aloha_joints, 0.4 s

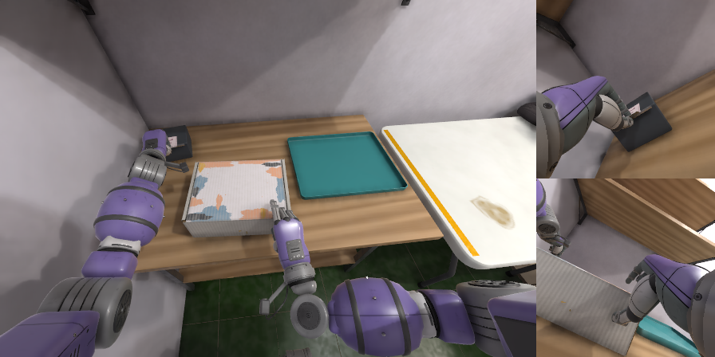R joints 38 38 -84 112 -79 -78 111, 398 -64 851, 84 11 -54, 54 -4 84, 44, tips 15 6 124, 15 87 125, 6 43 75, -10 40 66. L joints 51 12 -12 65 -22 -22 39, 716 246 849, 60 9 -80, -79 -12 -60, 0, tips 15 -38 125, 17 -52 126, 6 -43 74, -10 -40 66. Torso joints 455. Base. Head -9 52. Camera 151 -11 1334, 61 -9 -78, -15 -99 0
[0.898, 0.205, -0.201, 1.131, -0.383, -0.377, 0.686, 0.00, 0.015, -0.038, 0.125, 0.017, -0.052, 0.126, 0.006, -0.043, 0.074, -0.010, -0.040, 0.066, 0.660, 0.667, -1.474, 1.948, -1.380, -1.369, 1.941, 0.46, 0.015, 0.006, 0.124, 0.015, 0.087, 0.125, 0.006, 0.043, 0.075, -0.010, 0.040, 0.066, 0.455, 0.000, 0.000, 0.000, -0.151, 0.901]

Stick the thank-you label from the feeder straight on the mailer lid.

[0.893, 0.210, -0.206, 1.149, -0.373, -0.389, 0.683, 0.00, 0.016, -0.048, 0.121, 0.018, -0.040, 0.121, 0.006, -0.043, 0.072, -0.010, -0.040, 0.063, 0.652, 0.669, -1.477, 1.953, -1.387, -1.374, 1.939, 0.46, 0.015, 0.007, 0.124, 0.015, 0.088, 0.125, 0.006, 0.043, 0.075, -0.010, 0.040, 0.066, 0.455, 0.000, 0.000, 0.000, -0.149, 0.901]
